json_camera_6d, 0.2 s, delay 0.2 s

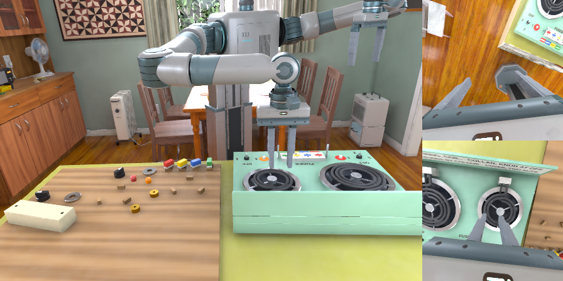R 193 62 777, 6 92 39, -99 2 12, 37. L 582 -306 1062, 5 91 40, -89 23 -40, 128. Base. Camera 507, -5 -91 -40
{"right": {"position": [0.193, 0.062, 0.777], "rotation": [-0.104, 0.393, -0.913, -0.992, 0.017, 0.121], "gripper": 0.037}, "left": {"position": [0.582, -0.306, 1.062], "rotation": [0.462, 0.335, -0.821, -0.885, 0.229, -0.404], "gripper": 0.128}, "base": [0.000, 0.000, 0.000]}

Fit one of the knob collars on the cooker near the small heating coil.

{"right": {"position": [0.075, 0.063, 0.788], "rotation": [-0.125, 0.402, -0.907, -0.990, 0.003, 0.138], "gripper": 0.037}, "left": {"position": [0.582, -0.306, 1.062], "rotation": [0.462, 0.335, -0.821, -0.885, 0.229, -0.404], "gripper": 0.128}, "base": [0.000, 0.000, 0.000]}
